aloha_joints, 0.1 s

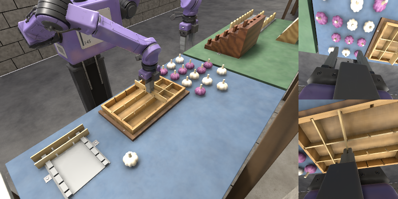R joints 119 0 49 90 -32 -66 82, 450 31 61, -6 0 -100, 2 -100 0, 3. L joints 165 24 -2 116 -14 -59 28, 441 328 173, 0 0 -100, 2 -100 0, 60. Torso joints 709. Base. Camera 933 -426 582, -55 51 -66, 71 70 -5
[2.879, 0.425, -0.037, 2.020, -0.244, -1.038, 0.487, 0.64, 2.068, -0.001, 0.862, 1.568, -0.558, -1.159, 1.437, 0.03, 0.709, 0.000, 0.000, 0.000]

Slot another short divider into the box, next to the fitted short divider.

[2.876, 0.425, -0.036, 2.017, -0.244, -1.038, 0.486, 0.64, 2.063, -0.007, 0.854, 1.580, -0.595, -1.127, 1.450, 0.00, 0.709, 0.000, 0.000, 0.000]
